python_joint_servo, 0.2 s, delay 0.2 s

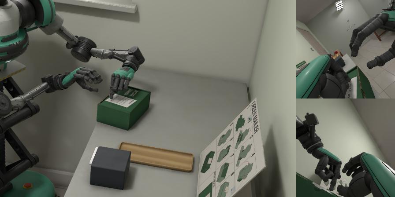R joints 51 10 -95 102 108 93 -89, 448 115 121, 97 6 -24, 24 1 97, 31, tips 15 24 124, 21 70 126, 4 70 126, -13 71 122, -28 72 110. L joints 39 36 -20 91 105 -74 -62, 521 119 92, 6 -53 -85, -13 84 -53, 0, tips 21 -44 80, 17 -48 125, 6 -43 74, -10 -40 66, -22 -38 60. Torso joints 221. Base. Camera 1374 -1396 975, -37 81 -45, 88 47 11
right.servo_j([0.886, 0.167, -1.662, 1.786, 1.887, 1.616, -1.558])
right.gripper.move(0.031)
right.move_thumb(0.015, 0.024, 0.124)
right.move_index(0.021, 0.070, 0.126)
right.move_middle(0.004, 0.070, 0.126)
right.move_ring(-0.013, 0.071, 0.122)
right.move_little(-0.028, 0.072, 0.110)
left.servo_j([0.677, 0.633, -0.346, 1.583, 1.824, -1.298, -1.089])
left.gripper.move(0.000)
left.move_thumb(0.021, -0.044, 0.080)
left.move_index(0.017, -0.048, 0.125)
left.move_middle(0.006, -0.043, 0.074)
left.move_ring(-0.010, -0.040, 0.066)
left.move_little(-0.022, -0.038, 0.060)
torso.move(0.221)
base.move(0.000, 0.000, 0.000)

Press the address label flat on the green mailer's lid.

right.move_index(0.021, 0.069, 0.125)
right.move_middle(0.004, 0.069, 0.126)
right.move_ring(-0.013, 0.070, 0.122)
left.servo_j([0.763, 0.605, -0.353, 1.437, 1.834, -1.358, -1.149])
left.move_thumb(0.022, -0.045, 0.081)
